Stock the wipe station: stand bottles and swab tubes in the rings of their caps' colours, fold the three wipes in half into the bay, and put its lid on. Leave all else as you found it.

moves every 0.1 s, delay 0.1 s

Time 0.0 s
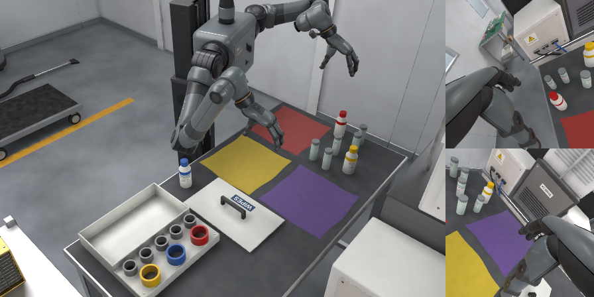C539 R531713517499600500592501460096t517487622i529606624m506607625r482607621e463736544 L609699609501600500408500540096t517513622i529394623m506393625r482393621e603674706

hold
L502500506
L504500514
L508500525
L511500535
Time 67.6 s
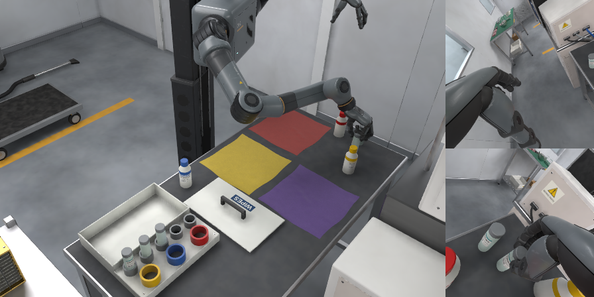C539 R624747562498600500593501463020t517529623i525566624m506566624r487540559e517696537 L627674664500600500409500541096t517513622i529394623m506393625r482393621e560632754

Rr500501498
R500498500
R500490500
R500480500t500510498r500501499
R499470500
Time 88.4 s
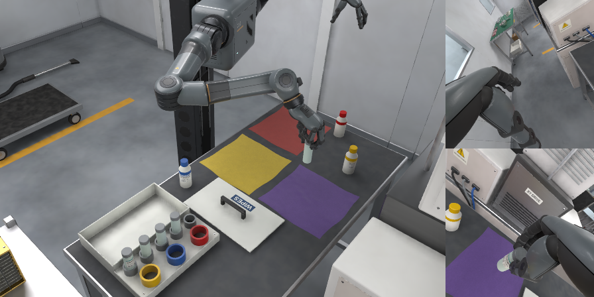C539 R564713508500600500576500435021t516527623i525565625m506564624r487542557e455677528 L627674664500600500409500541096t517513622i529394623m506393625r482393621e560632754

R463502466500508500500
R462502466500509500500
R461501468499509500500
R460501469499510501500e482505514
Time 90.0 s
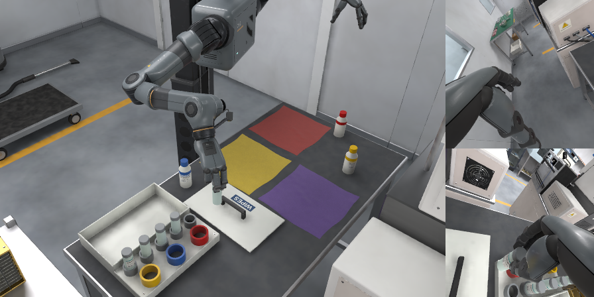C539 R488716465500600500525500403021t516527623i525565625m506564624r487542557e424689558 L627674664500600500409500541096t517513622i529394623m506393625r482393621e560632754

R461508496501513501500
R469515496500509501500
R476522497500504501500
R487523499
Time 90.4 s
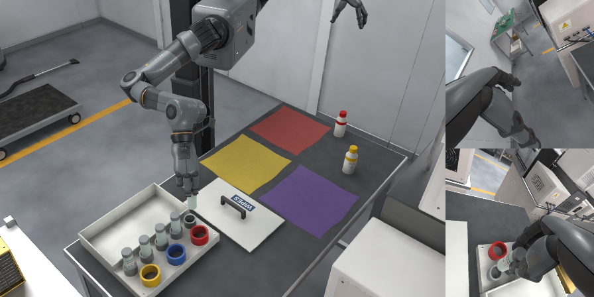C539 R472721464499600500509500400021t516527623i525565625m506564624r487542557e422692563 L627674663500600500409500541096t517513622i529394623m506393625r482393621e560632754

R495518499e499502505
R500510500
R500503500
hold
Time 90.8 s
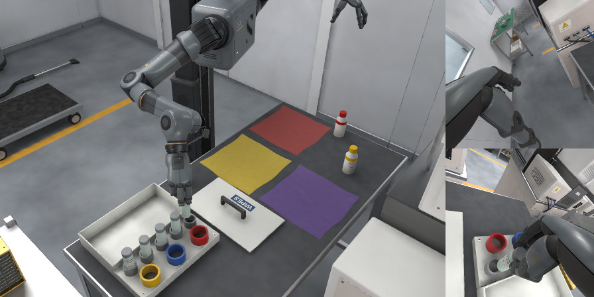C539 R470728463498600500509500400021t516527623i525565625m506564624r487542557e422693565 L627674663500600500409500541096t517513622i529394623m506393625r482393621e560632754

hold
R501501500500500499500
R503504500501500499500
R504506501502500499500
R505506501502500498500
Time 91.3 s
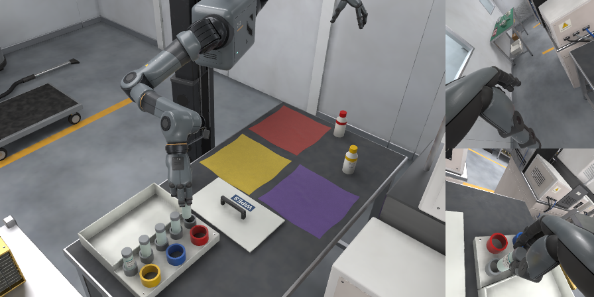C539 R470728463499600501509501400021t516527623i525565625m506564624r487542557e422693564 L627674664500600500409500541096t517513622i529394623m506393625r482393621e560632754

R504505501
R502504501501500499500
R501502500
hold
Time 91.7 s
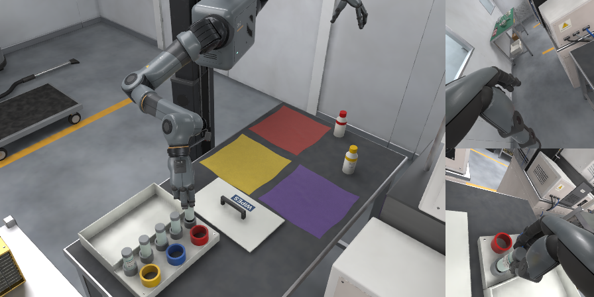C539 R472731464501600503509503400021t516527623i525565625m506564624r487542557e423694564 L627674664500600500409500541096t517513622i529394623m506393625r482393621e560632754

R500500500t502511498m500495499r500501499
hold
hold
R500502500
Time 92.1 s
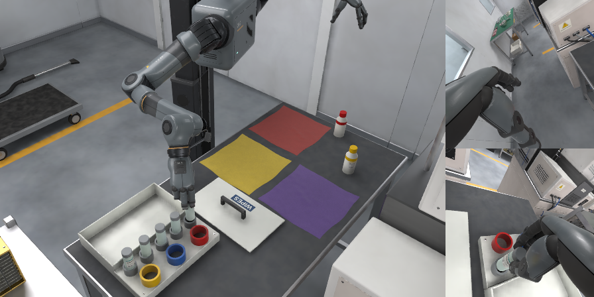C539 R472731464501600503509503400021t517527623i525565625m506564625r486543556e423694564 L627674663500600500409500541096t517513622i529394623m506393625r482393621e560632754

R500504500
R500506500
R500506500
R500506500
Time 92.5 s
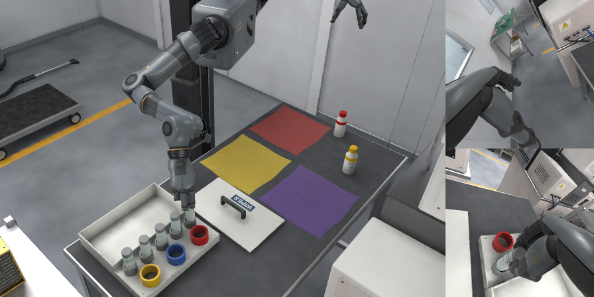C539 R472733464501600503509503400021t517527624i525565625m506564625r486543556e423695564 L627674663500600500409500541096t517513622i529394623m506393625r482393621e560632754

R500505500
R500505500
R500505500
R500506500
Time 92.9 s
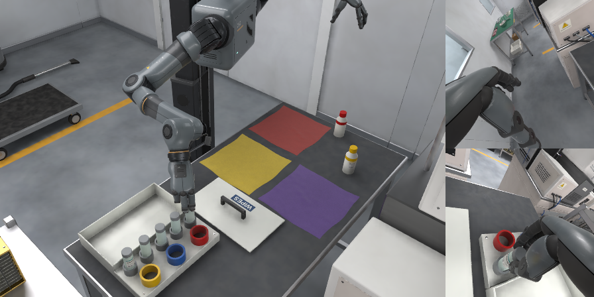C539 R472735464501600503509503400021t517527624i525565625m506564625r486543556e424696565 L627674663500600500409500541096t517513622i529394623m506393625r482393621e560632754

R500506501t500511497i500493498
R500506501
R500505500
R500505500
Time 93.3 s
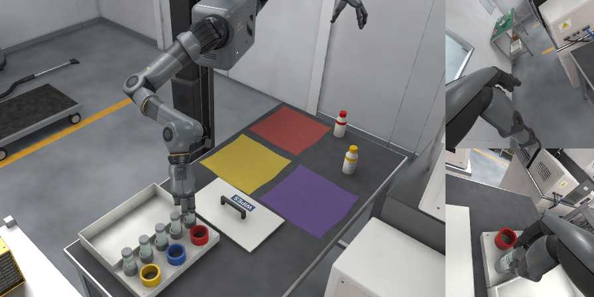C539 R472737464501600503509503400021t517527623i525565625m506564625r486543556e424696565 L627674663500600500409500541096t517513622i529394623m506393625r482393621e560632754

R500505500
R500500500
hold
R499500499
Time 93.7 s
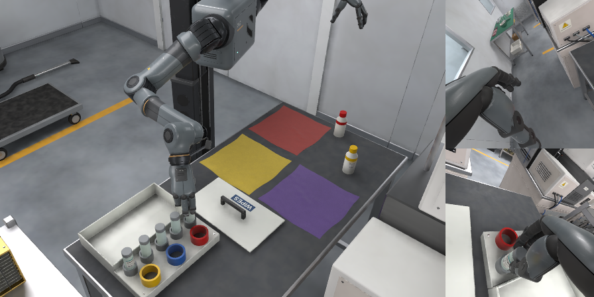C539 R472738464501600503509503400021t517527623i525565625m506564625r486543556e424697565 L627674664500600500409500541096t517513622i529394623m506393625r482393621e560632754

hold
hold
hold
Rt500509498i500495498
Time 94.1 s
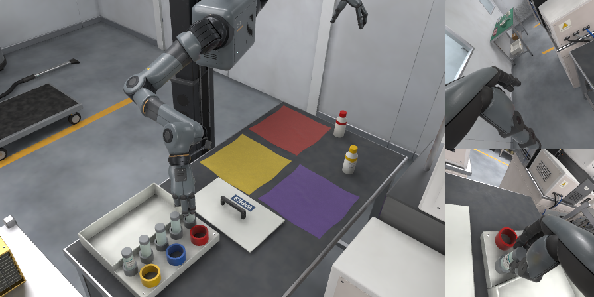C539 R472738464501600503509503400021t517527623i525565625m506564625r486543556e424697565 L627674664500600500409500541096t517513622i529394623m506393625r482393621e560632754

Rt500504499i500498499m500498499
Rt500499500i500501500m500501500
Rt500499500
Rt500499500i500502500m500502500
Rt500498500i500502500m500502500
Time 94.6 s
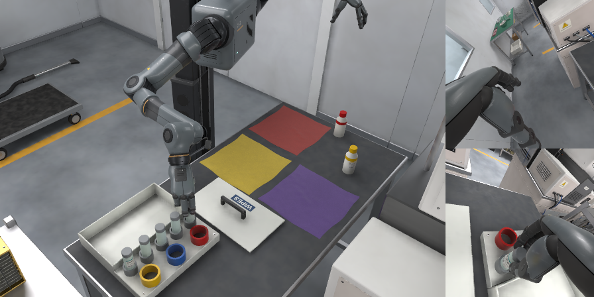C539 R472738464501600503509503400024t516525623i525566624m506566625r486543556e424697565 L627674664500600500409500541096t517513622i529394623m506393625r482393621e560632754

Rt500496500i500505500m500505500r500500501
Rt500491500i501509500m500511500r500499505
Rt500493500m500509499r500497506
Rr500498507
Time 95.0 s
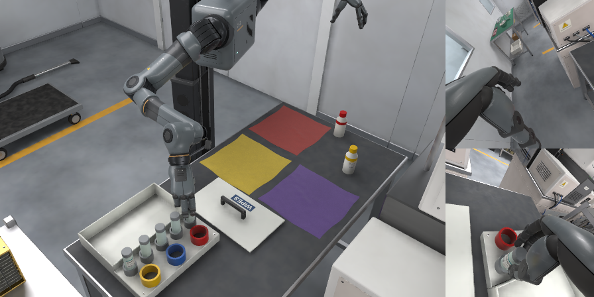C539 R472738464501600503509503400038t516519623i526573624m506574625r487542559e424697565 L627674663500600500409500541096t517513622i529394623m506393625r482393621e560632754

Rm500501500r500499505
Rr500500504
hold
hold
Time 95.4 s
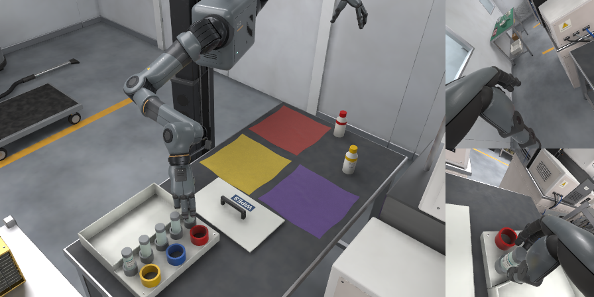C539 R472738464501600503509503400043t516517623i526576624m506577625r487540566e424697565 L627674663500600500409500541096t517513622i529394623m506393625r482393621e560632754

Re504508502
R499500500e516525505
Re528539506
R500501501e536542505
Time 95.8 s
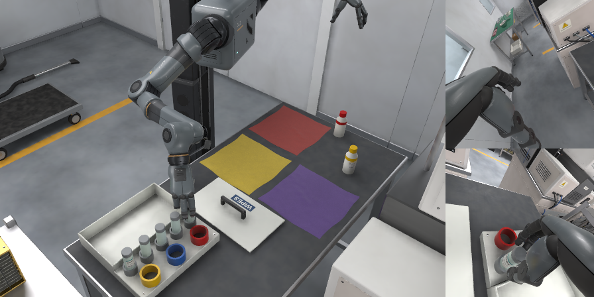C539 R472738464502600503509503400043t516517623i526576624m506577625r487540566e431706567 L627674664500600500409500541096t517513622i529394623m506393625r482393621e560631754

R500501501e540539504
R499501500e544534502
R499501501e547530499
R500501501e549525498
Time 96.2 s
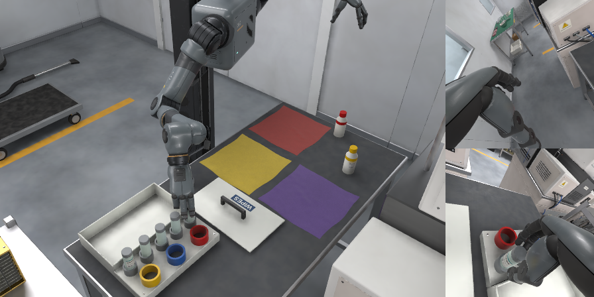C539 R472738464502600503510503400043t516517623i526576624m506577625r487540566e444718568 L627674664500600500409500541096t517513622i529394623m506393625r482393621e560631754

R500501500500501501500e551520496
R500501500e551514494
Re552510492
R500500501e552505491
